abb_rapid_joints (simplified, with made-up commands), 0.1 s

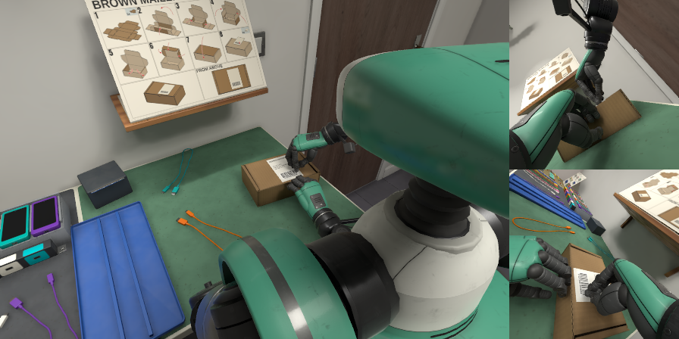R joints 82 64 -85 109 104 -35 -30, 506 -125 931, 13 22 -97, 46 85 26, 0, tips 12 44 120, 23 42 122, 3 50 124, -13 51 121, -28 53 110. L joints 38 11 -86 103 -60 -85 86, 441 -111 894, 82 -5 -57, -57 3 -82, 15, tips 14 -31 124, 21 -62 125, 4 -62 125, -12 -63 122, -27 -65 109. Torso joints 251. Base. Camera -72 279 1502, 70 -32 -64, -43 -90 -2
T_ROB_R: MoveAbsJ [81.9,64.3,-85.3,108.5,103.9,-35.2,-30.0], v10, fine, tool0;
T_ROB_R: g_MoveTo 0.0;
T_ROB_R: Set_thumb [11.7,44.3,119.9];
T_ROB_R: Set_index [22.5,41.7,122.4];
T_ROB_R: Set_middle [3.1,50.0,124.3];
T_ROB_R: Set_ring [-12.7,50.7,121.4];
T_ROB_R: Set_little [-28.0,52.7,109.7];
T_ROB_L: MoveAbsJ [38.1,10.6,-86.2,103.3,-59.6,-84.6,86.0], v10, fine, tool0;
T_ROB_L: g_MoveTo 15.4;
T_ROB_L: Set_thumb [14.5,-31.5,124.1];
T_ROB_L: Set_index [21.3,-61.9,125.2];
T_ROB_L: Set_middle [4.2,-61.9,125.3];
T_ROB_L: Set_ring [-12.3,-62.5,121.5];
T_ROB_L: Set_little [-27.3,-64.9,109.0];
Set_torso [251.1];
Set_base [0.0,0.0,0.0];

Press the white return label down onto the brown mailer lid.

T_ROB_R: MoveAbsJ [81.2,67.0,-86.0,113.2,101.3,-34.1,-27.0], v200, fine, tool0;
T_ROB_R: Set_thumb [18.0,60.3,113.5];
T_ROB_R: Set_index [19.3,35.9,118.9];
T_ROB_R: Set_middle [4.2,43.4,121.3];
T_ROB_R: Set_ring [-12.8,50.4,121.6];
T_ROB_R: Set_little [-27.9,52.8,109.7];
T_ROB_L: MoveAbsJ [38.1,10.6,-86.1,103.2,-59.5,-84.5,86.0], v10, fine, tool0;
T_ROB_L: g_MoveTo 15.6;
T_ROB_L: Set_thumb [14.6,-31.6,124.2];
T_ROB_L: Set_index [21.3,-61.5,125.4];
T_ROB_L: Set_middle [3.5,-62.5,125.4];
T_ROB_L: Set_ring [-12.3,-62.6,121.5];
Set_base [0.0,-0.1,0.0];
